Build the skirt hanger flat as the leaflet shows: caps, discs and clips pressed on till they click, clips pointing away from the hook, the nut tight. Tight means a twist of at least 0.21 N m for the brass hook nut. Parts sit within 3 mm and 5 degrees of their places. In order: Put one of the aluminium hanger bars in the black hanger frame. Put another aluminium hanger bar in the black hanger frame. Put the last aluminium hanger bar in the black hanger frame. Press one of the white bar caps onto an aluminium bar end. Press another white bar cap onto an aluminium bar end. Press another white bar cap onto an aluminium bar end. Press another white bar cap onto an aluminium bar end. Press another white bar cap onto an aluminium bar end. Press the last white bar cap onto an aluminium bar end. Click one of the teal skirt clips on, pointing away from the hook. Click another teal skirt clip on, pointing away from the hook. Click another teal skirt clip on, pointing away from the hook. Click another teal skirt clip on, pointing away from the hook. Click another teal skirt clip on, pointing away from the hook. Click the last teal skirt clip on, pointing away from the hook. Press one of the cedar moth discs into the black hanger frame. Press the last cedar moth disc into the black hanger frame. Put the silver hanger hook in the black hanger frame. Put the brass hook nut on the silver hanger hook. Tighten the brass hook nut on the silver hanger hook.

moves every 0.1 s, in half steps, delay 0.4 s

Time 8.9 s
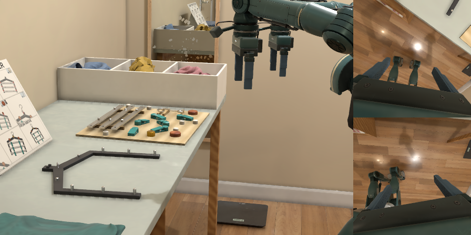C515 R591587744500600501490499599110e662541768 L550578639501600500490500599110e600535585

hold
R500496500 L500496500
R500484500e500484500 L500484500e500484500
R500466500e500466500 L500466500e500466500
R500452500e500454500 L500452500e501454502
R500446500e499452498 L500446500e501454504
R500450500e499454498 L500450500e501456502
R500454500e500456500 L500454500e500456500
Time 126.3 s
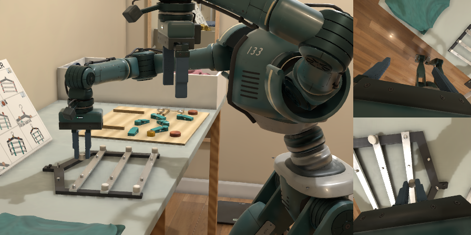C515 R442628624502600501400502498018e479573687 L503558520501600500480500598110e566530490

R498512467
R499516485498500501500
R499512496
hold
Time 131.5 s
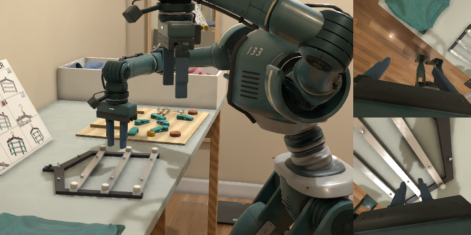C515 R464629660501600500416501554032e496574722 L503558520501600500480500598110e566530490

R541502609501538497500
R538502607500538500500
R540502607500538500500
R541502609500540500500
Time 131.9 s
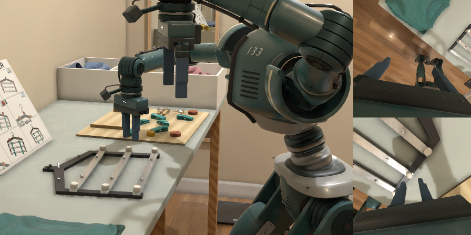C515 R472629682500600501435500576032e515570739 L503558520501600500480500598110e566530490

R541502609502540499500e593462514
R539502609502538499500e588468507
R538502607500538500500
R538502607500538500500
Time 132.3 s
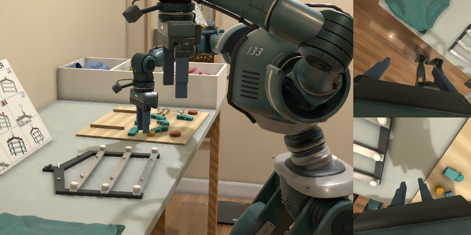C515 R480629702500600501455499589032e536561748 L503558520501600500480500598110e566530490

R541502609500540500500
R539502609500540500500
R539502609500538500500e544488492
R538502607500536500500e536494493
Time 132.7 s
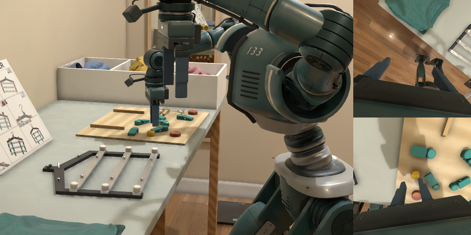C515 R488629725500600501481499598032e555554750 L503558520501600500480500598110e566530490

R538502607500534500500e528496494
R538502607502532499500e524500495
R538500607502528499500
R537500604500522500500
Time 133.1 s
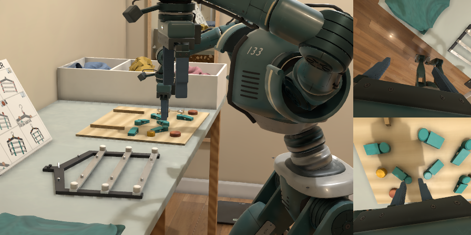C515 R497630748500600501509499600032e566549748 L503558520501600500480500598110e566530490

R531502589500518500500
R524502570502514499500
R515502546502510499500
R509502524500506500500
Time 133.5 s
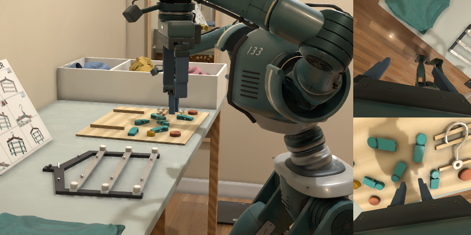C515 R506629770500600501532498595032e571549747 L503558520501600500480500598110e566530490

R504502509
hold
hold
hold
